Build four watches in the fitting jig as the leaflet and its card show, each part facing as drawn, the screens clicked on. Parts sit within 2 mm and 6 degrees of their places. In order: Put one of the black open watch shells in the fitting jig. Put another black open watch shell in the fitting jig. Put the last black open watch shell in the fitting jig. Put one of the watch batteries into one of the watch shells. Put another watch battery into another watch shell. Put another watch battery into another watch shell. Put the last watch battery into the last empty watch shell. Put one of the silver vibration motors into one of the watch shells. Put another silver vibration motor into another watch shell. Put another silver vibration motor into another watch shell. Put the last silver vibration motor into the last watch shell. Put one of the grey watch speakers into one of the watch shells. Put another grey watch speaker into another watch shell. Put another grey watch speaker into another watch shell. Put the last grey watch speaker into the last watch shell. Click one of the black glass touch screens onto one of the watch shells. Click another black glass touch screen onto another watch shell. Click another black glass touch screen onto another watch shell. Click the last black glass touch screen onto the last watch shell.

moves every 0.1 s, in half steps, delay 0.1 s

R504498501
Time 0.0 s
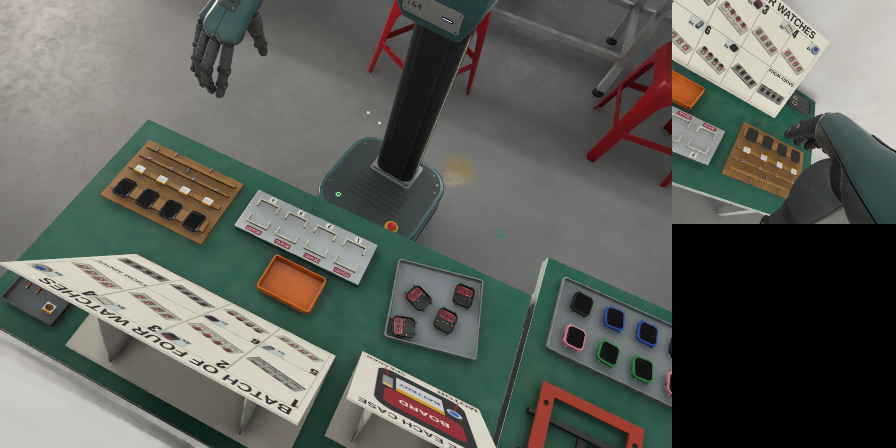C561 R471641398500600500444500417096t515488623i521606624m504606625r487607622l472604602e445617487

B501503501
B504510505
B508520510
R506500494 B511530516
B514539520
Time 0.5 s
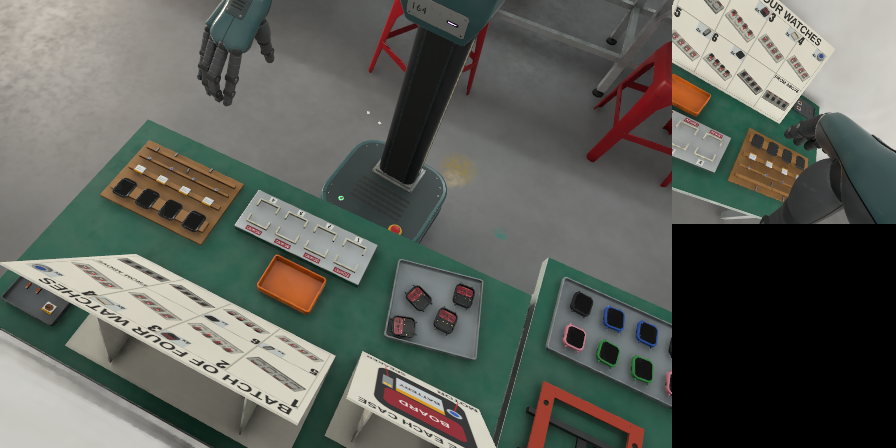C561 R476641392500600500445500416096t515488623i521606624m504606625r487607622l472604602e448617481

B517547524
B519553526
B521558529
B522562531
B522564532
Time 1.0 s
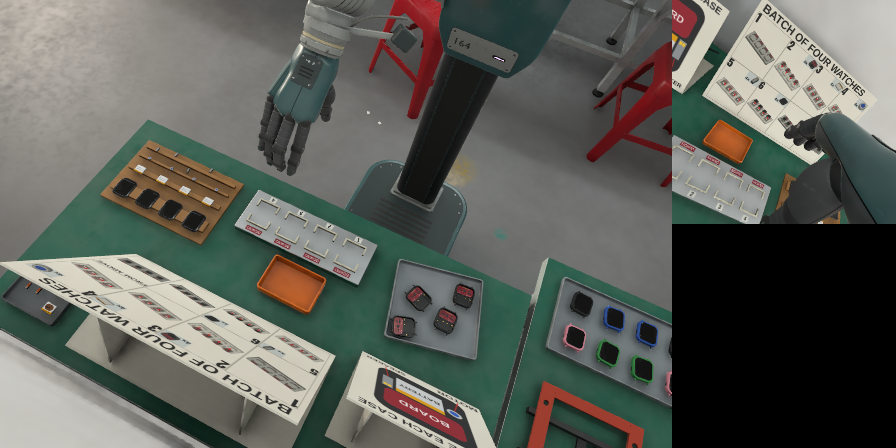C561 R503641359500600500454500411096t515488623i521606624m504606625r487607622l472604602e465617448

B522564532
B522562532
B521559530
B519555528
B517549525
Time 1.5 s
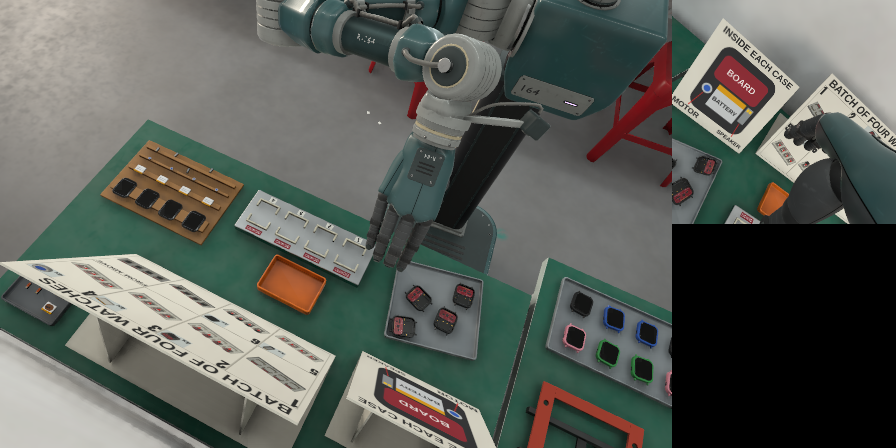C561 R540641324500600500464500407096t515488623i521606624m504606625r487607622l472604602e492617408

B515541521
B512533516
B509524512
B506514507
hold
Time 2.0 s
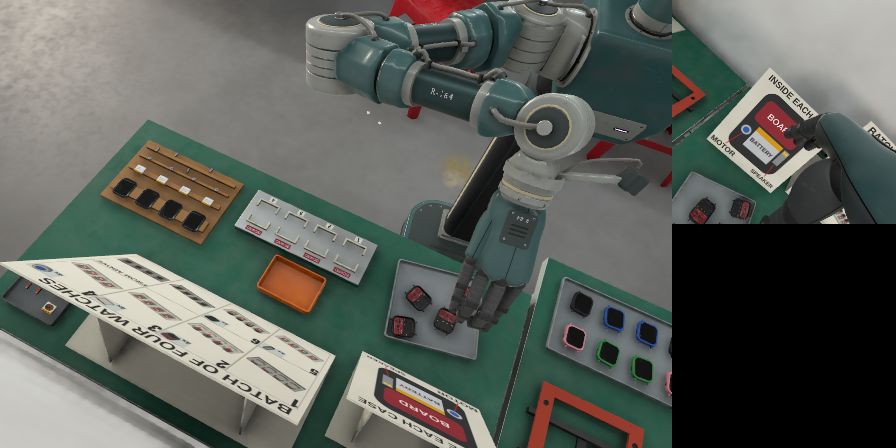C561 R563641306500600500471500404096t515488623i521606624m504606625r487607622l472604602e511617385

hold
hold
hold
hold
hold
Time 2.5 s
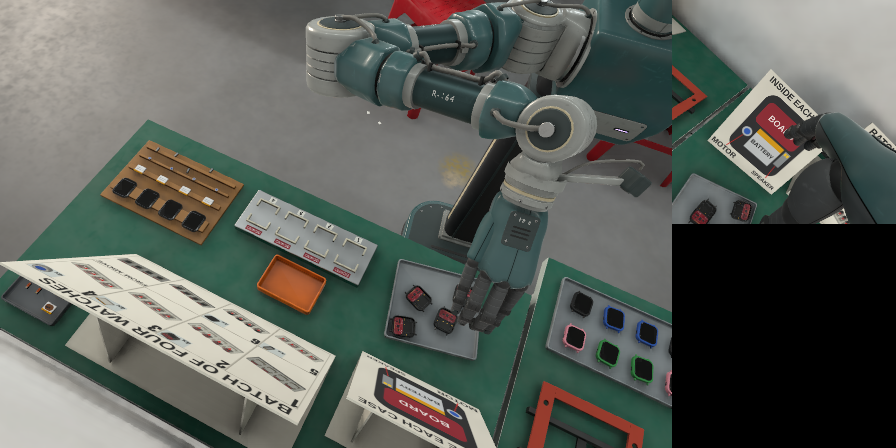C561 R563641306500600500471500404096t515488623i521606624m504606625r487607622l472604602e512617383

hold
hold
hold
R504500499
R506502495497498501500
R507504490496492505500
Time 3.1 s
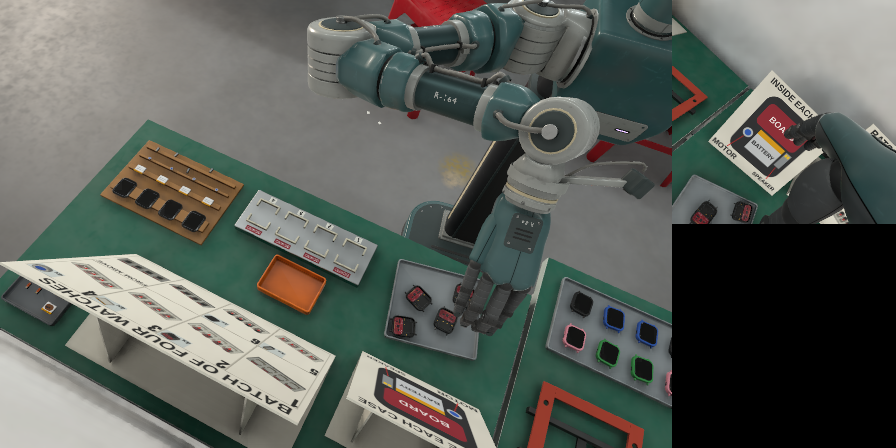C561 R563641305500600500471500404096t515488623i521606624m504606625r487607622l472604602e512617383

R507508483494488506500
R510512476491484510500e500500500
R513516471488478511500e503500497
R519516466485474514500e501504496
R523522461484470518500e502506492
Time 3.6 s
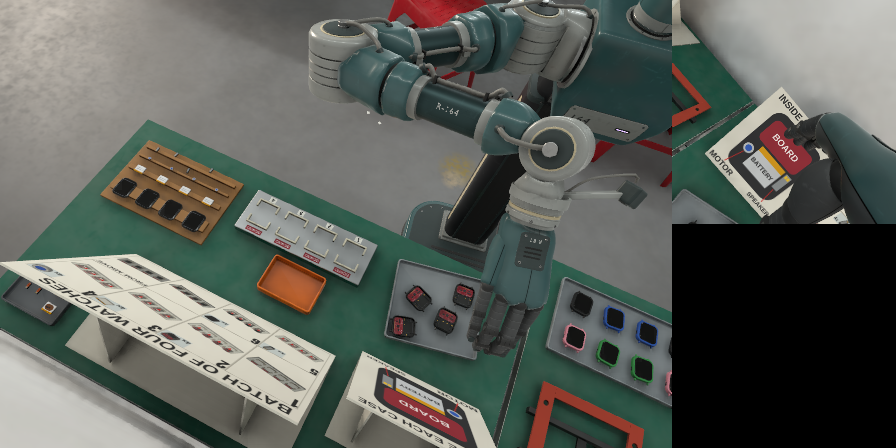C561 R565644299492599492486491401096t515488623i521606624m504606625r487607622l472604602e513618381

R526524458480464523500e502508492
R530526457479458527500e503512490
R538528459477452528500e502512492
R545532462473448532500e502512492
R552534466472444535500e502508492
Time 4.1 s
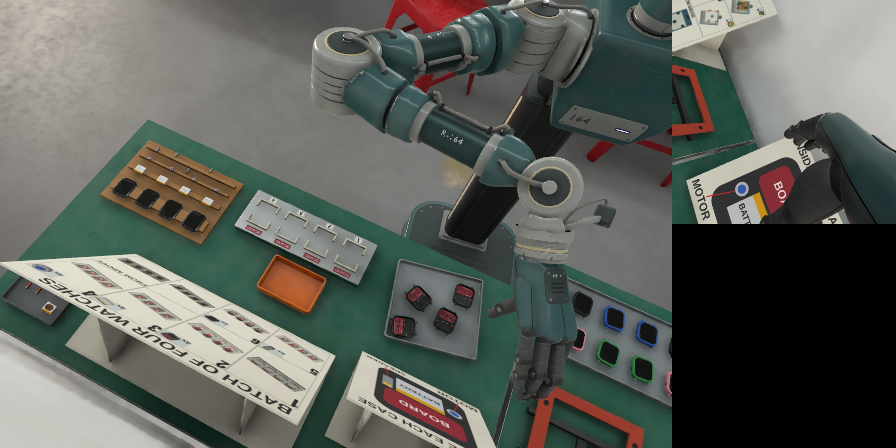C561 R572651286477592467528474408096t515488623i521606624m504606625r487607622l472604602e514620378

R559532470470440537500e502508492
R565526480467440534500e502510494
R568518492464440527500e500506500
R570508505466442517500e496504507
R568498517468442509500e495500511
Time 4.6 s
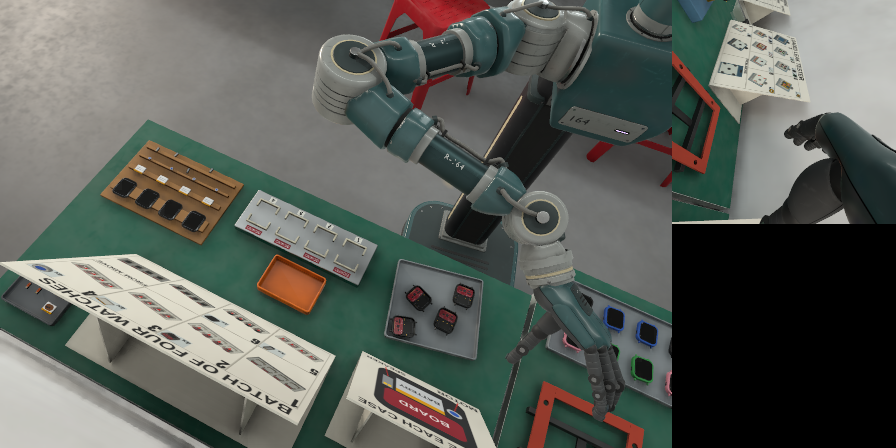C561 R589657279481569430578468447096t515488623i521606624m504606625r487607622l472604602e515621376

R567496533474442504500e493494515
R564502551480442502500e492494519
R559510566486440504500e495492517
R553522579490436512500
R546536588492432520500
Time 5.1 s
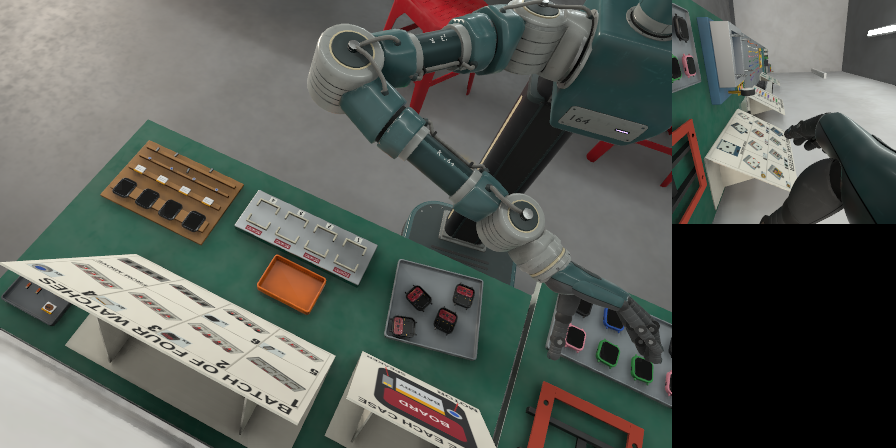C561 R607658291521554418594467502096t515488623i521606624m504606625r487607622l472604602e513620379

R540544588489426530500e504488495
R535552582481420540500e511486478
R525560575474416551500e517478465
R511560564466412554500
R492560554466408554500
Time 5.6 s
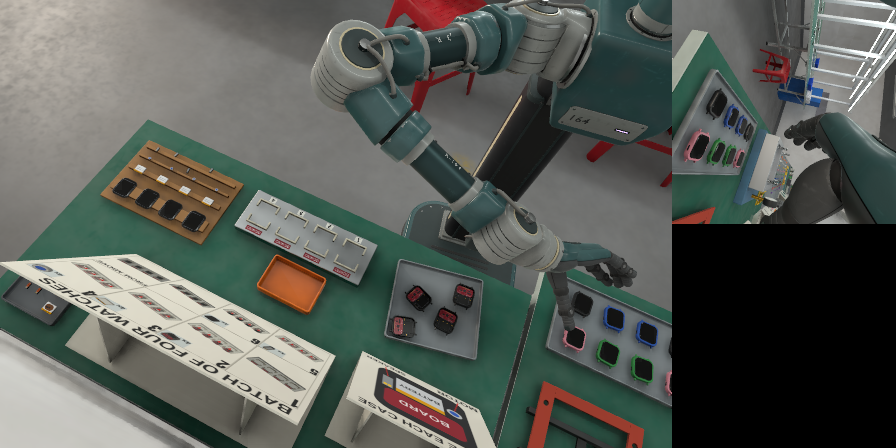C561 R616671313555555437572506569096t515488623i521606624m504606625r487607622l472604602e515615376

R474560542470408556500
R455556530476414557500
R440548517480418557500e540466454
R429536507485424556500e540472458
R423524497489430555500e539470462
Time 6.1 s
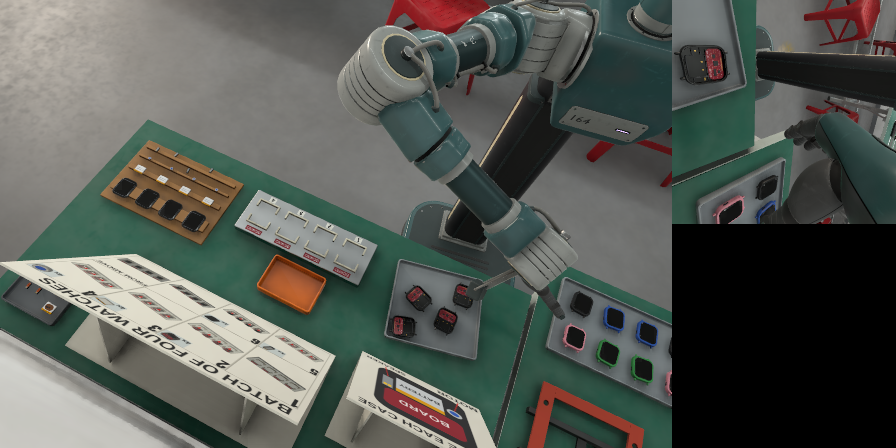C561 R605687324561574472488543589096t515488623i521606624m504606625r487607622l472604602e525607363

R422510488494438555500e540470464
R426500481497446551500e539474468
R429490478500452548500e536476473
R436482476501458544500e532478477
R446478477502466540500e529482480
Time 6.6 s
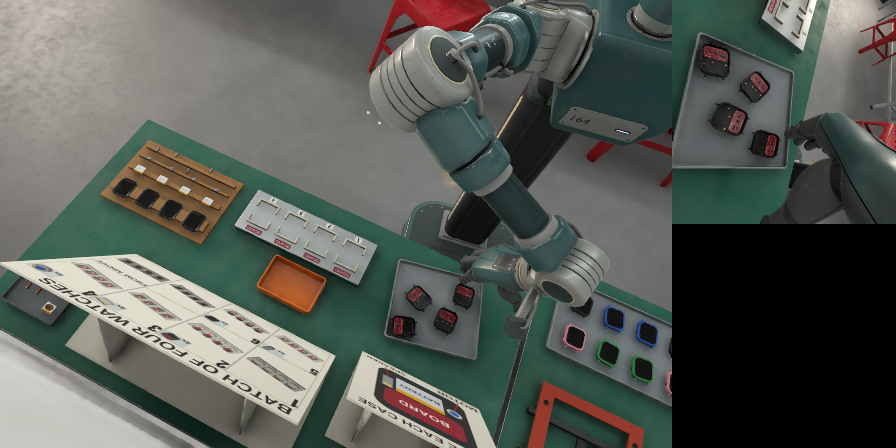C561 R583689320530595495429526565096t515488623i521606624m504606625r487607622l472604602e534600355

R455476478501474536500e526484483
R464476480501480530500e523486486
R474478483501484523500e516492490
R483482488500488519500
R490488493498494512500
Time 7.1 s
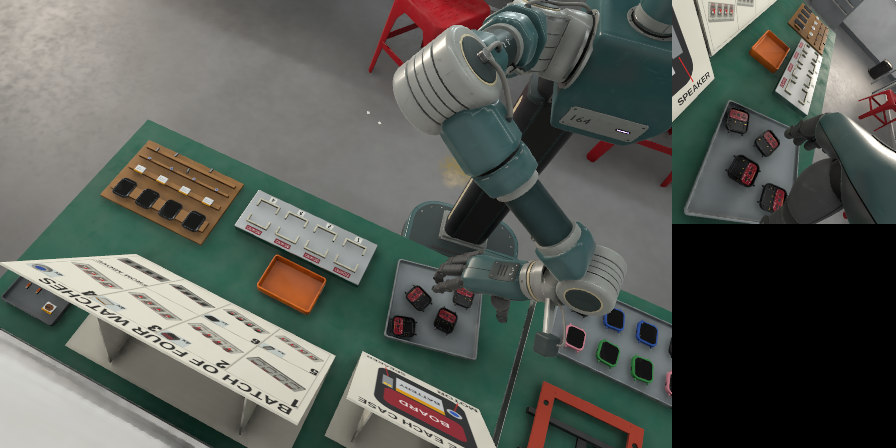C561 R571683315504600500412503548096t515488623i521606624m504606625r487607622l472604602e541596351

hold
hold
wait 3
R505498504
hold
hold
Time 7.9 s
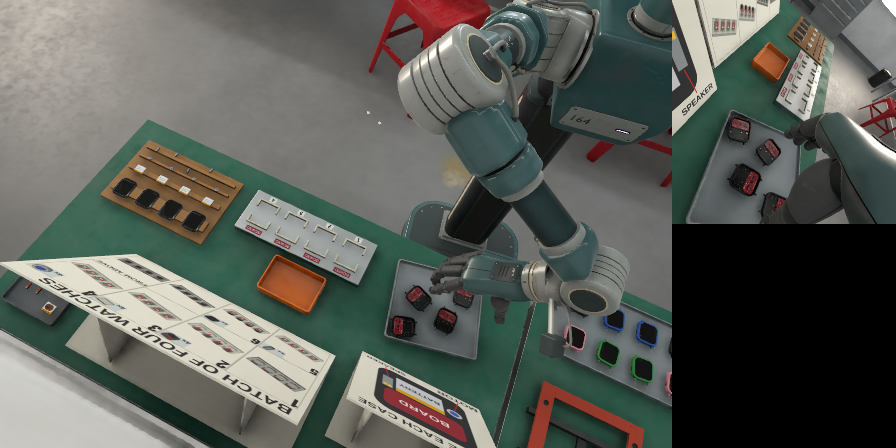C561 R570682315500600500411500546096t515488623i521606624m504606625r487607622l472604602e542595351

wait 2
Ri499500500m500490500r500497501
Ri497500500m500466493r500476499l501488505
Ri495500500m501445471r501442481l504457504
Ri495500500m502452457r502441455l507438480
Rm502475462r503464450l505451456
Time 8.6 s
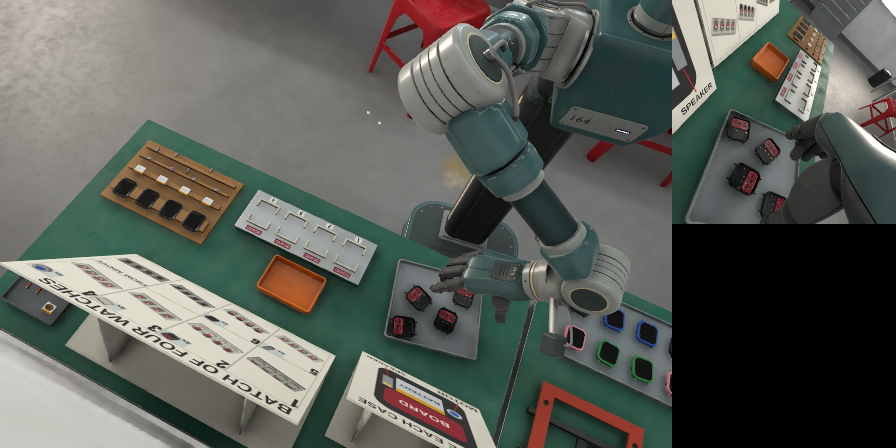C561 R570682315500600500411500546084t515488623i518605624m504569616r487576619l473586609e542595351

Rm501493481r501490469l503479458
Rm500498493r501499490l500499477
Rm500499495r500500498l501501495
Rm500500496r500500498l501500498
Rr500501496l500500498
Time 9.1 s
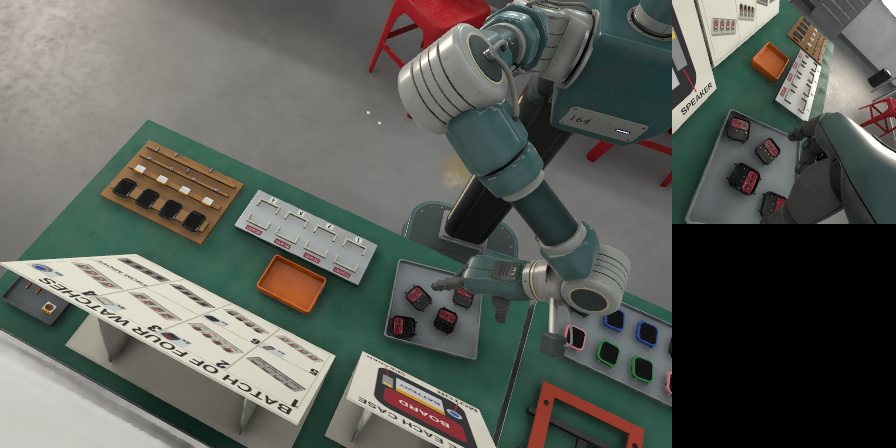C561 R570682315500600500411500546072t515488623i515605624m506543577r490540571l479539562e542595351

Rr500500498l500500498
Rr500500498
Rl500500499
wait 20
R502502501i500498501
R500512500t500506502i500488502
R496526499t500511502i500483502
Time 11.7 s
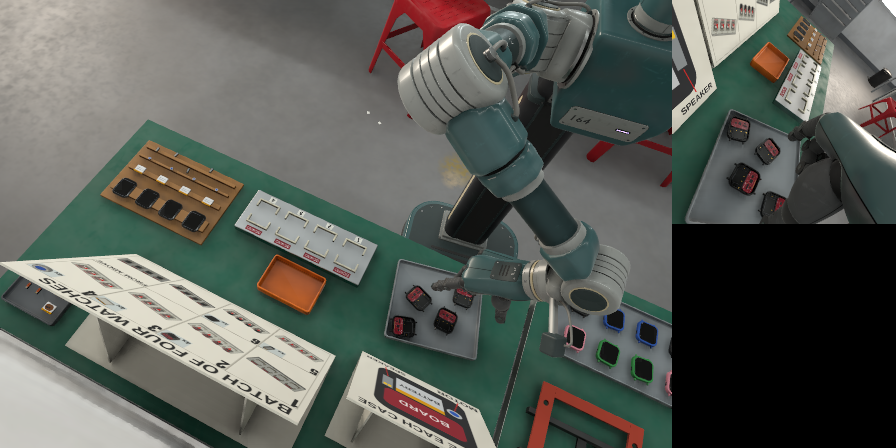C561 R570682315500600500411500546072t515488623i515605624m506544575r490540567l478539559e542595351

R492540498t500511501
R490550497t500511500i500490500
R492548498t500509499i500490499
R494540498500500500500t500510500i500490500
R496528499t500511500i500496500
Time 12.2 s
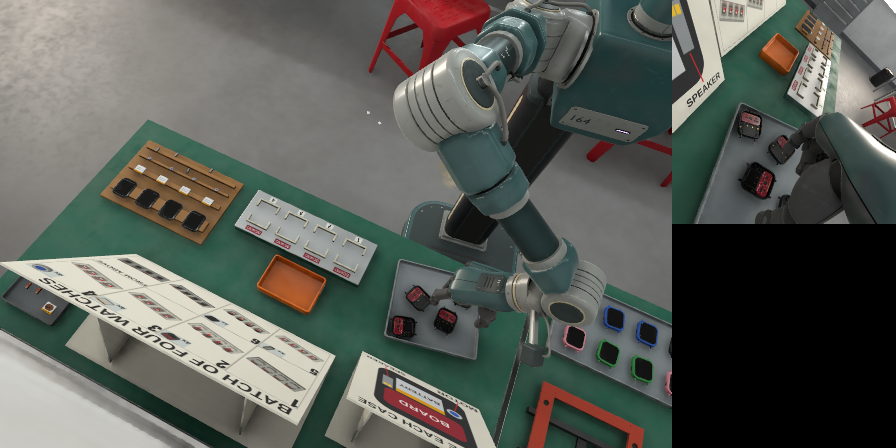C561 R568693314500600500411500546045t515504625i515584626m506544575r490540567l478539559e541601348

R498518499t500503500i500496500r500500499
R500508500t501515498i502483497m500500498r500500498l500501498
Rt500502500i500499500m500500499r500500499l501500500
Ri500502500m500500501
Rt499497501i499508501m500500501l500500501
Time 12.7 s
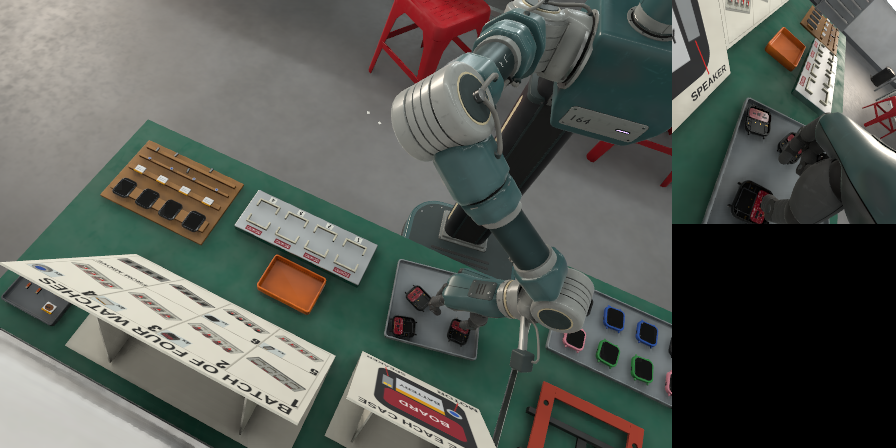C561 R567698313500600500411500546023t516519624i516569624m506544573r490540565l479539558e541604347

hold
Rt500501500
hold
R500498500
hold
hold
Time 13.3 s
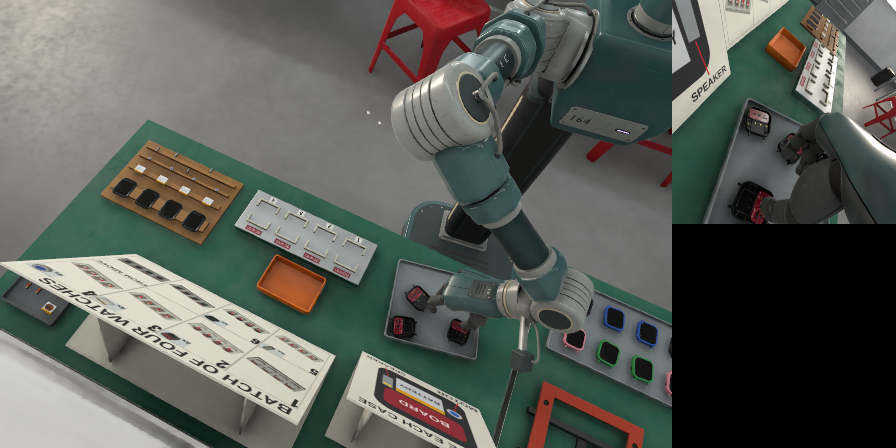C561 R566698313500600500411500546030t515516625i515577625m506544574r490540566l478539559e541604347

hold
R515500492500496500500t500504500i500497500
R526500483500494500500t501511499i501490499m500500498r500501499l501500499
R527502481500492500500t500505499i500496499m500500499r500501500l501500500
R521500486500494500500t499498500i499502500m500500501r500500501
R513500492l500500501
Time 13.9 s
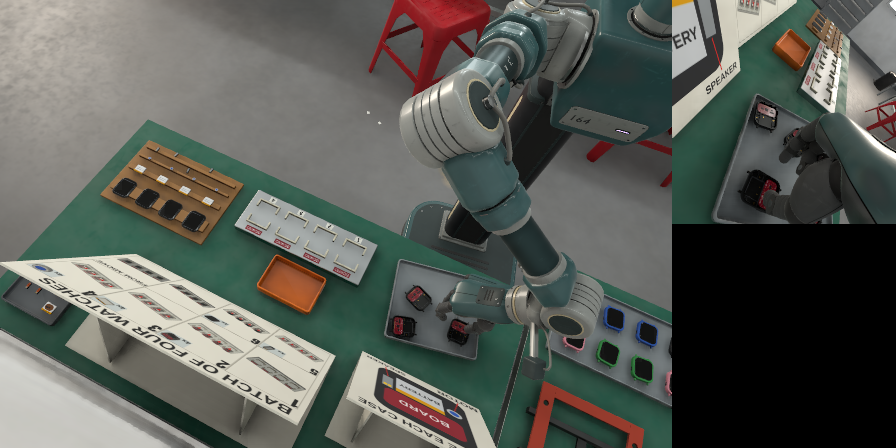C561 R570698310500600500410500543019t516523624i516570625m506544573r490540565l479539559e544605344

Rm500500501
Rt500499500i500501500
R501498503
hold
R504502499
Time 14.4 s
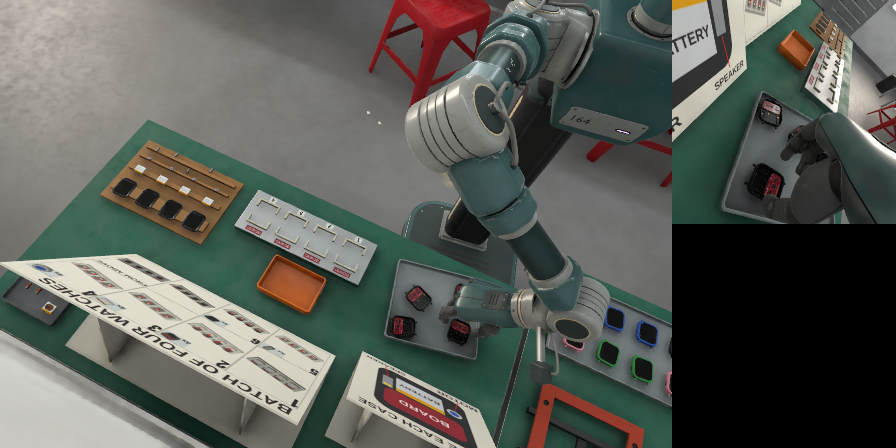C561 R571698309500600500409500542026t515519624i515575625m506544574r490540566l479539560e546605344

R508506496
R508508496
R507508498
R504510501
R501510503
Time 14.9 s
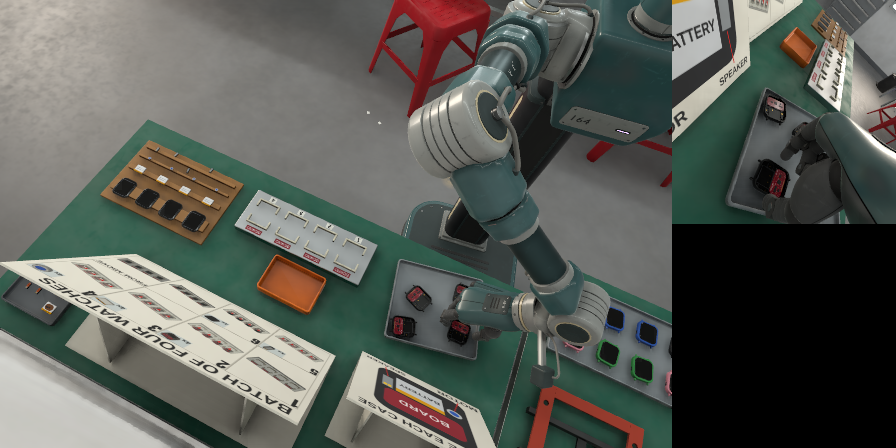C561 R573700308500600500409500542026t515519624i515575625m506544574r490540566l479539560e547607343

R501510503
R502508501
R502508501
R501508503
R501508503
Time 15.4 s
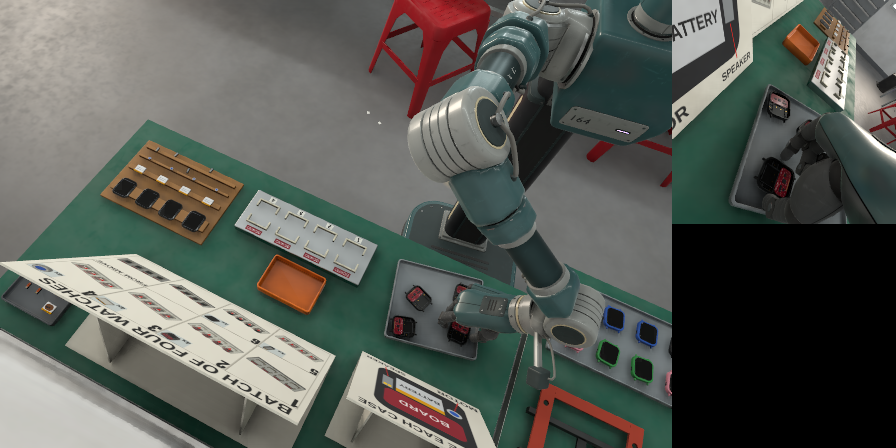C561 R572703308500600500409500542026t515519624i515575625m506544574r490540566l479539560e547608342

R501508503t500499500
R502498501
hold
hold
R503500503
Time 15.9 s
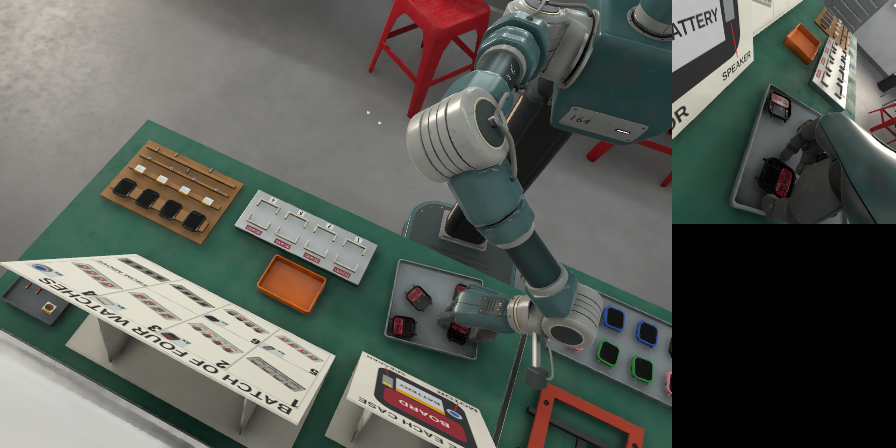C561 R572703308500600500409500542026t515518624i515575625m506544574r490540566l479539560e547609342

hold
hold
Rt500505500i500496500
hold
Ri500496500
Rt500499500i500501500
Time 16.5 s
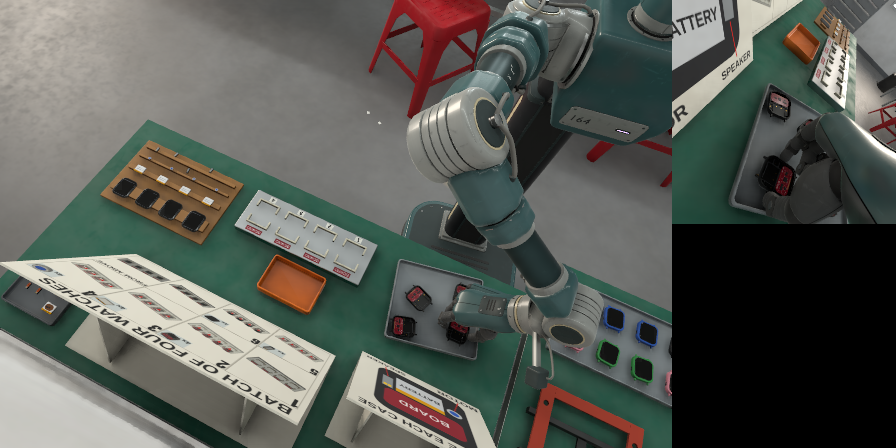C561 R572703308500600500409500542022t515522624i515573625m506543574r490540566l479539560e547609342

Rt500503499i500496499m500500499r500500499l500500499
Rt500508499i501492499m500500497r500500497l500500497
Rl501500497
Ri501492499m500500497r500500497
Rt501508499i501491499m500500497r500500497l501501498
Rt501509498m500500497r500500497l501500498
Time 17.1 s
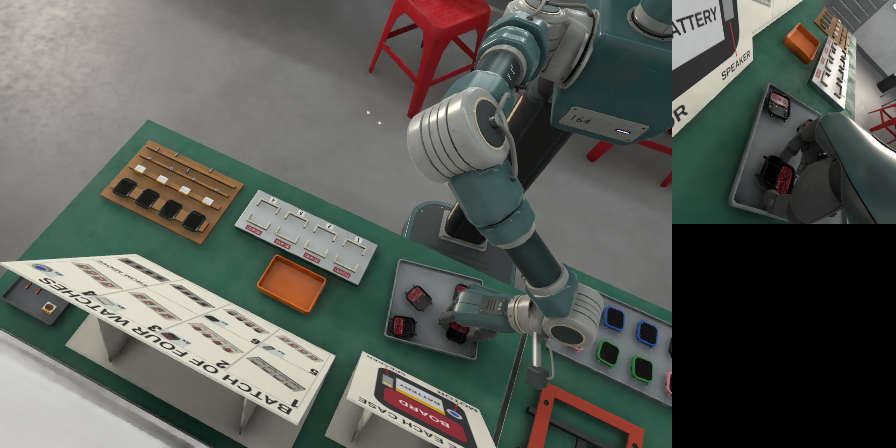C561 R572703308500600500409500542020t515523624i515572625m506543571r490540563l479539557e547609342

Rm500500497r500500497l500500498
R499496502m500500497r500500497l500500498
R499490504
R496480505m500500497r500501498l500501498
R493472508500504500500
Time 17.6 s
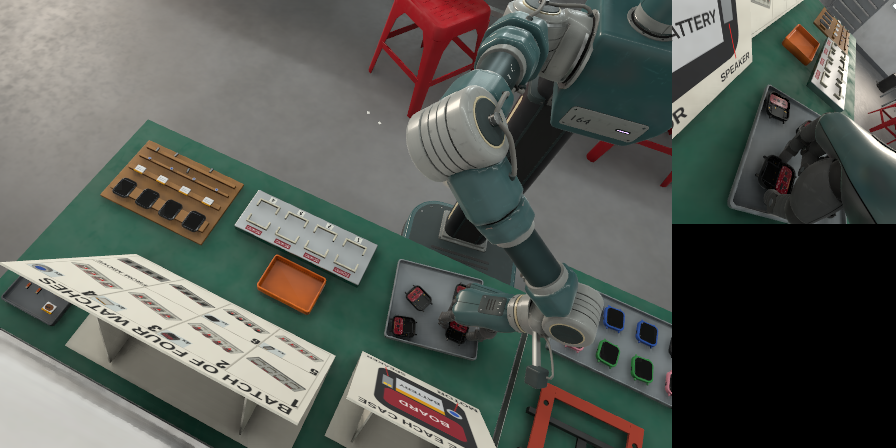C561 R572702308500600500409500542019t515523624i515572626m506544566r490540559l479540554e546608342

R486468512500512500500
R478470518499526502500m500501498r499501499l500501499
R472476523502540501500
R468484523502556501500
R467490525500566500500r500501499l500501499
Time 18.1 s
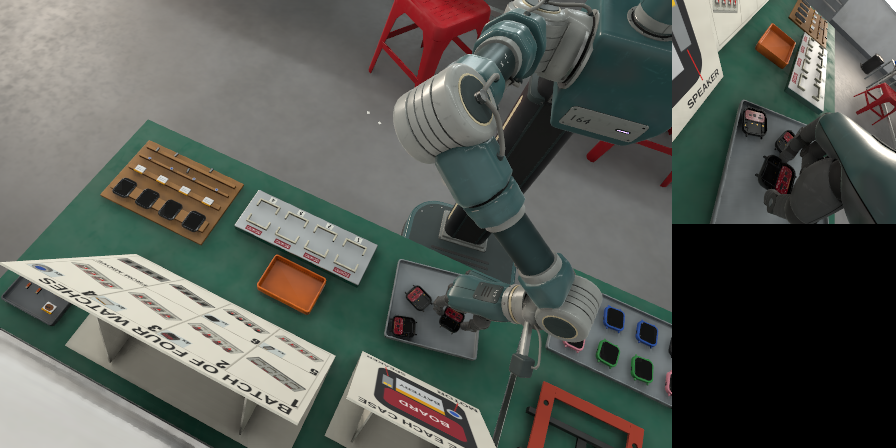C561 R567695312500600500418500558020t515523624i515572626m506544563r490541557l478541552e541605347

R466494527502572501500
R466494527502574501500e466508529
R464496527500576500500e464504535
R464498527500576500500
R466500527500576500500
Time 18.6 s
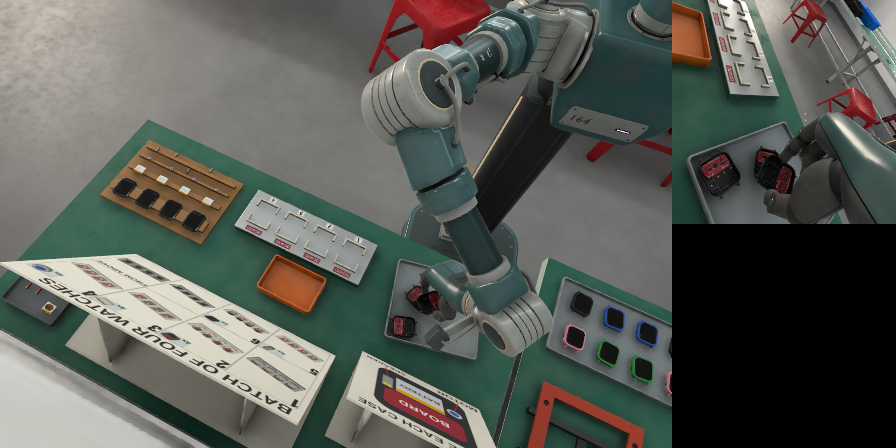C561 R557693319500600500472500596020t515523624i515572626m506545563r490542556l478542551e532606355

R466500527502574501500e449530557
R466498527500574500500e449530562
R464498529500576500500e451526571
R466498527500576500500e453530578
R466500527500574500500e458526581
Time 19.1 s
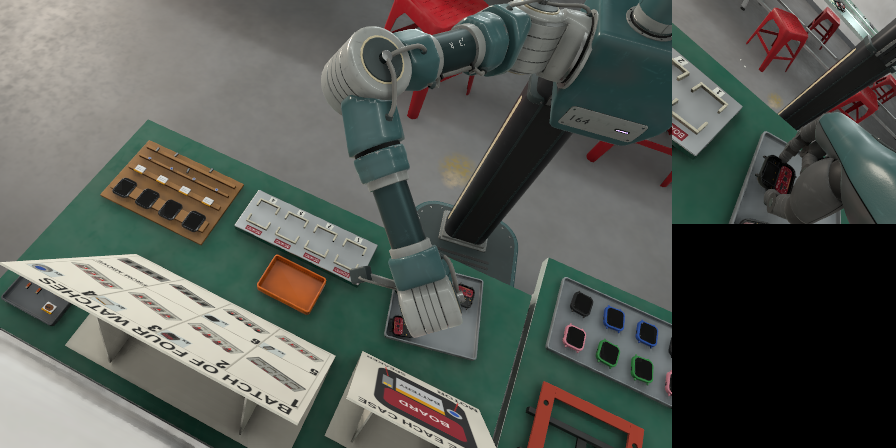C561 R547693326501600500542500591020t515523624i515572626m506545563r490542556l478542551e518612371

R466498529500574500500
R466498527500574500500
R466500527500576500500
R466500527498576499500e477528600
R466500527498574499500
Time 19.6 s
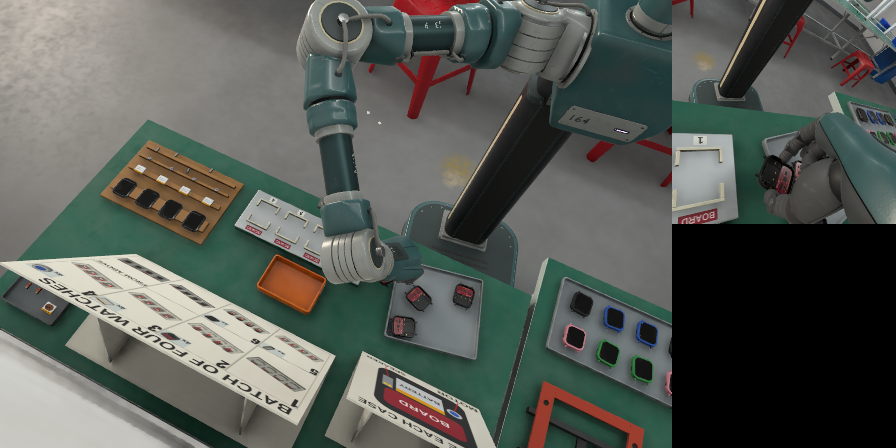C561 R537694333501600499591500542020t515523624i515572626m506545563r490542556l478542551e509617394

R467500525499574502500
R472500523499574502500
R477502520500566500500
R480504519500554500500
R480506517499538502500
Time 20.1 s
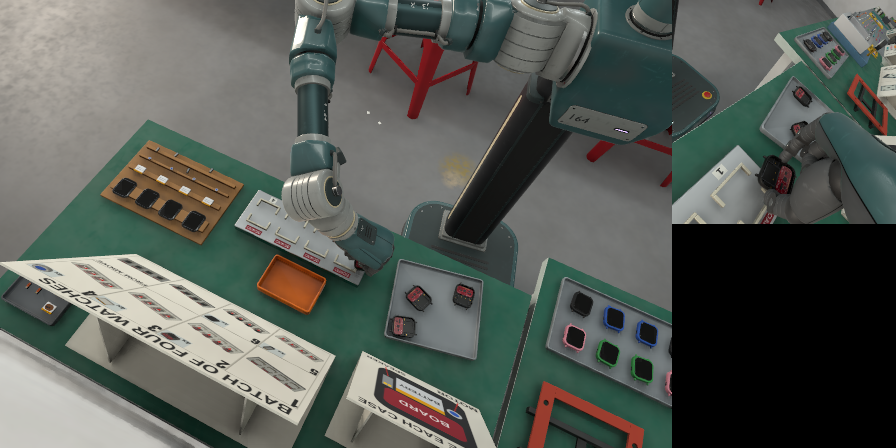C561 R529694339500600499597499475020t515523624i515572626m506545563r490542556l478542551e507623420

R485506514497524501500
R488506511498512499500
R491506510500504500500
R493504508
R496502507
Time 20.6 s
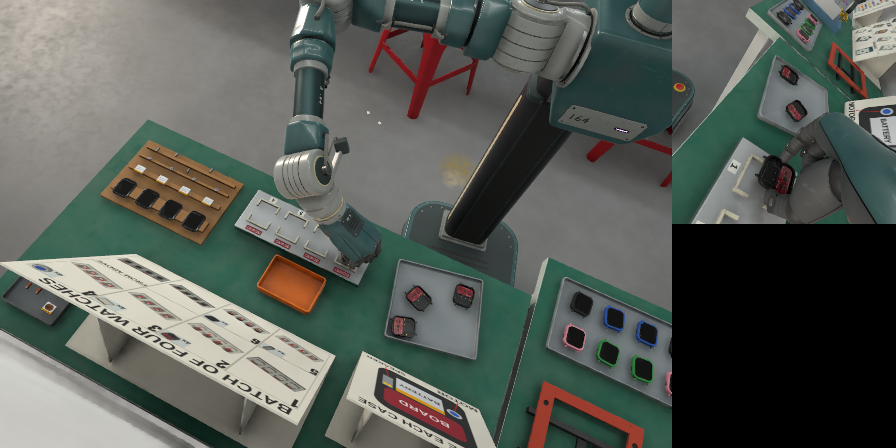C561 R524696342500600498589499455020t515523624i515572626m506545563r490542556l478542551e508626428

R496500505
hold
hold
hold
R503500503
R505504506
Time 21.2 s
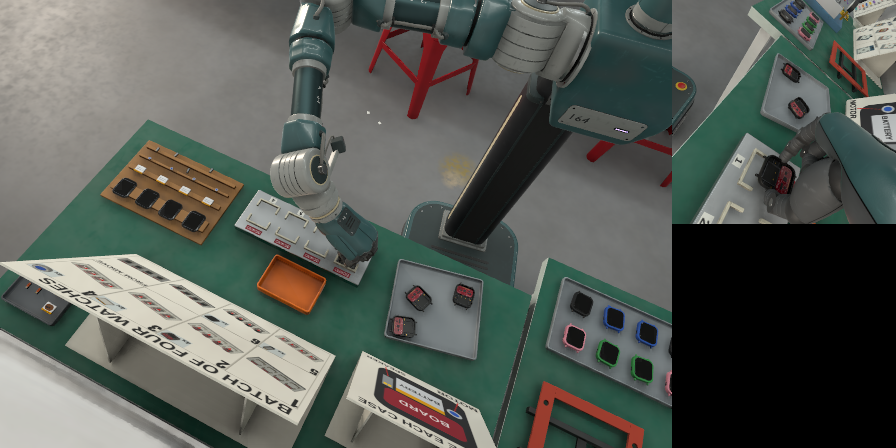C561 R523697343500600498590499455020t515523624i515572626m506545563r490542556l478542551e508626429

R504508508498498499500
R504508508
R503508503498500499500
R504506501
R502506501
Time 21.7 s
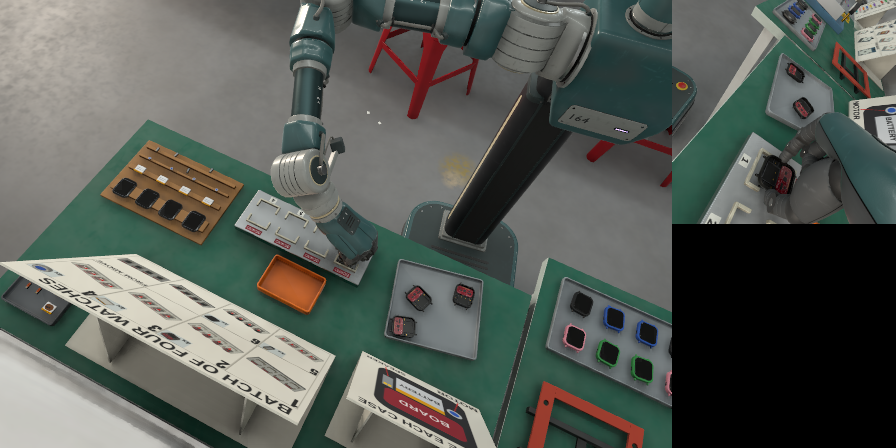C561 R523699344500600497590498456020t515523624i515572626m506545563r490542556l478542551e508627430

R502506501
R504506501
R502498501t501507499i500491498r500501499
hold
hold
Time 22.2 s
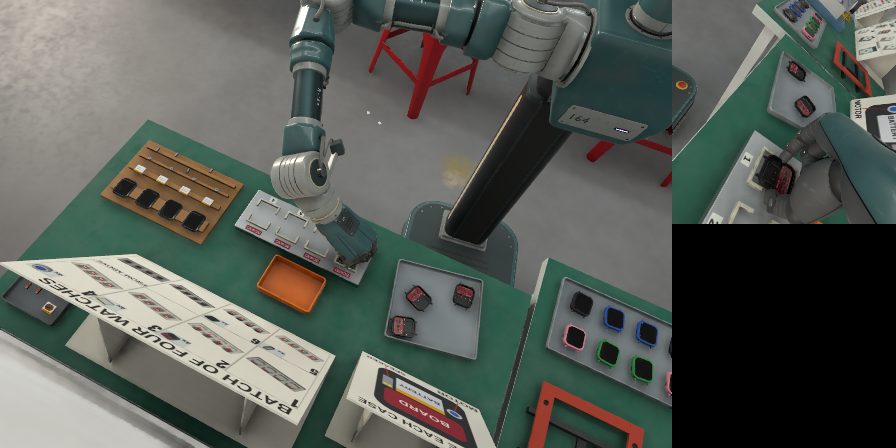C561 R523700344500600497590498456020t515523624i515572626m506545563r490542556l478542551e508627429

hold
hold
hold
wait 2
R504498501500498500500
R504500501
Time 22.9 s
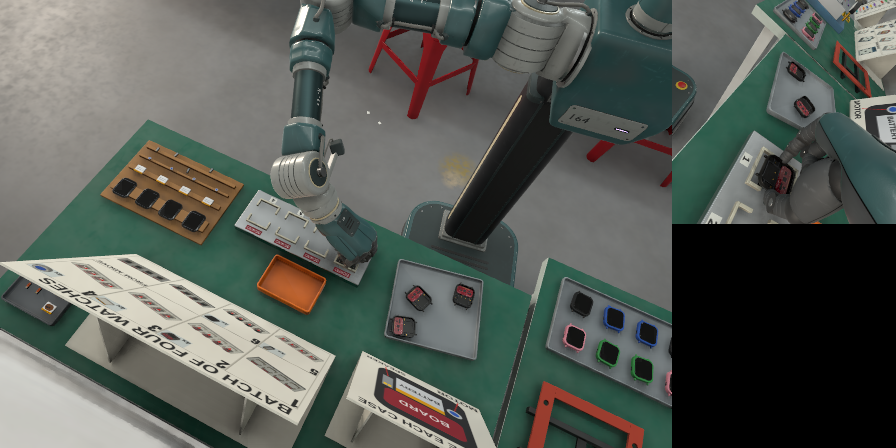C561 R523700344500600497590498456020t516523624i515572625m506545563r490543556l478542551e508627429

R502504501
R502506501
R502506501
R502498501
hold
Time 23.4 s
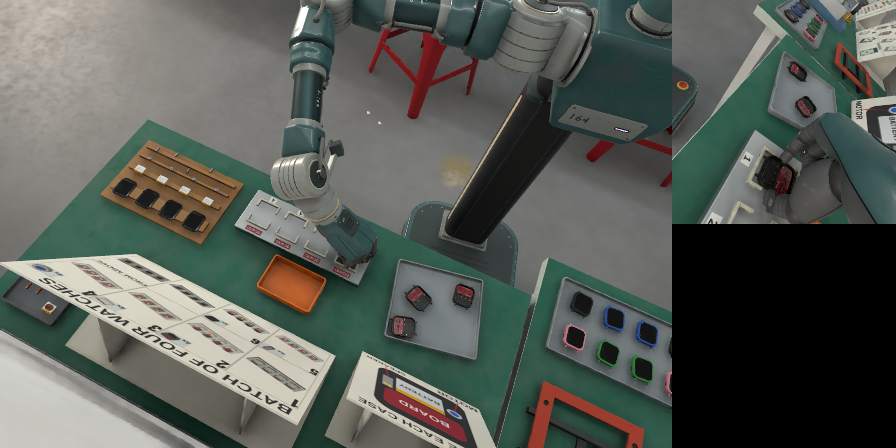C561 R523700344500600497590498457020t516523624i514571625m506545563r490543556l478542551e508626429

hold
hold
Rt499509498
hold
hold
R502500501
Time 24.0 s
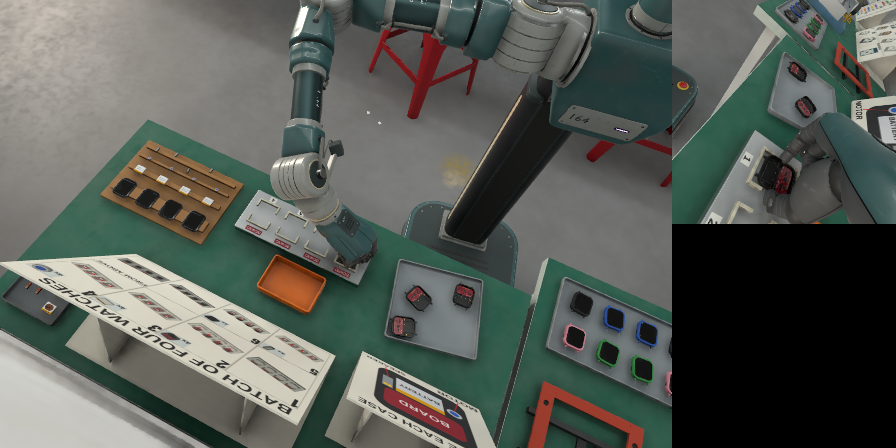C561 R523700344500600497590498457020t516523624i515571625m506545563r490543556l478542551e508627429

hold
hold
R504500501
hold
R502500501
hold
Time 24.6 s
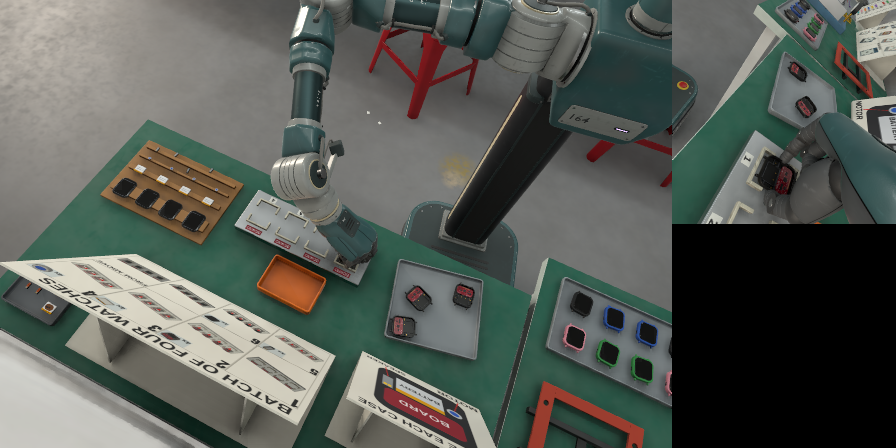C561 R523700344500600497590498457020t515523624i514571625m506545563r490543556l478542551e508627429

hold
Rt499506499i501494499
Rt500502500i500498500
Rt500499500i500501500
Rt500498500i500501500
Rt500498500i500502500
Rt500497500i500502500
Rt500495500i500504500
Rt500494500i500503500
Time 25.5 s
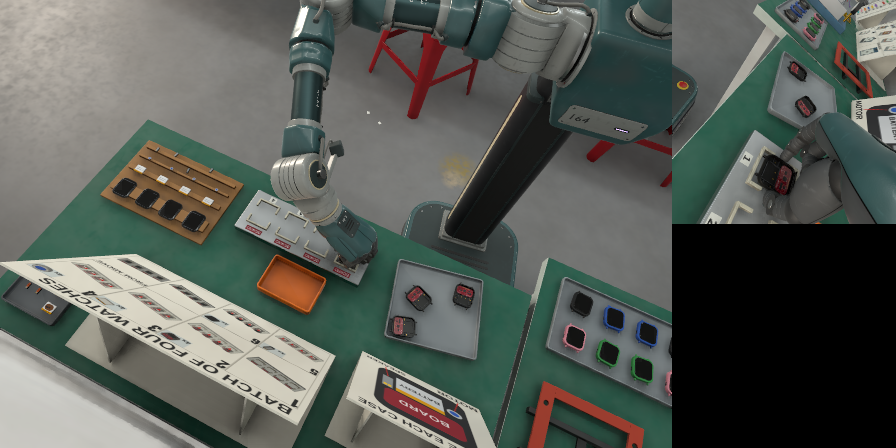C561 R523700344500600497590498457023t516521624i514574625m506545563r490543556l478542551e508626429

Rt500494500
hold
Rt499497500
R502494501
R502486501
